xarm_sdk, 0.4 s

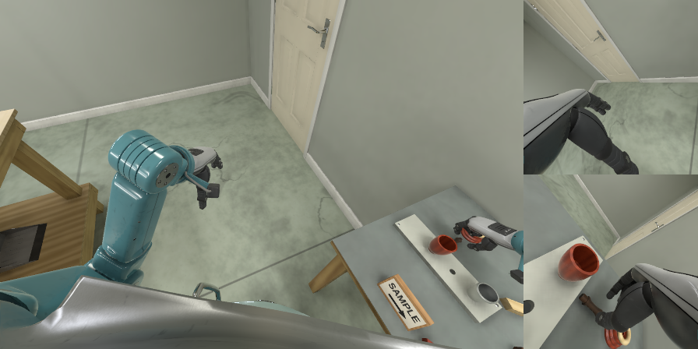R 430 -570 54, 10 -18 -98, 88 47 1, 18, tips 15 24 124, 15 69 126, 6 44 74. L 368 180 268, 0 0 -100, -100 0 0, 96, tips 15 12 123, 21 -106 124, 4 -106 125. Base. Camera 107 12 676, 60 10 -80, 16 -99 0
right.set_servo_cartesian([430.4, -569.9, 54.0, 179.5, 11.8, 117.9])
right.set_gripper_position(155)
right.move_thumb(15.3, 24.1, 124.4)
right.move_index(15.3, 69.4, 125.6)
right.move_middle(5.9, 43.9, 74.1)
left.set_servo_cartesian([368.0, 180.0, 267.8, 180.0, 0.0, -90.0])
left.set_gripper_position(850)
left.move_thumb(15.1, 12.0, 123.1)
left.move_index(21.2, -105.7, 124.2)
left.move_middle(4.1, -106.2, 125.3)
base.move(0.0, 0.0, 0.0)

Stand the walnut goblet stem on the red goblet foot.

right.set_servo_cartesian([428.8, -566.4, 50.4, 179.8, 11.9, 121.7])
right.set_gripper_position(156)
right.move_thumb(15.2, 24.8, 124.5)
right.move_index(15.2, 68.8, 125.3)
right.move_middle(5.8, 44.0, 74.2)
left.set_servo_cartesian([368.1, 180.0, 267.7, 180.0, 0.0, -90.0])
base.move(-0.1, -0.2, 0.0)
